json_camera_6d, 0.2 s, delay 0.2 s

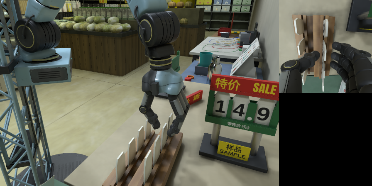R 77 93 615, 10 93 37, 91 6 -40, 30, tips 0 -28 176, 30 26 178, 0 25 178, -30 25 178. Camera 466, 0 -92 -40
{"arm": {"position": [0.077, 0.093, 0.615], "rotation": [0.396, -0.376, 0.838, 0.913, 0.057, -0.405], "gripper": 0.030, "thumb": [0.000, -0.028, 0.176], "index": [0.030, 0.026, 0.178], "middle": [0.000, 0.025, 0.178], "ring": [-0.030, 0.025, 0.178]}}

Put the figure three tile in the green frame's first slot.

{"arm": {"position": [0.077, 0.097, 0.617], "rotation": [0.396, -0.376, 0.838, 0.912, 0.057, -0.406], "gripper": 0.030, "thumb": [0.000, -0.028, 0.176], "index": [0.030, 0.025, 0.178], "middle": [0.000, 0.025, 0.178], "ring": [-0.030, 0.025, 0.179]}}
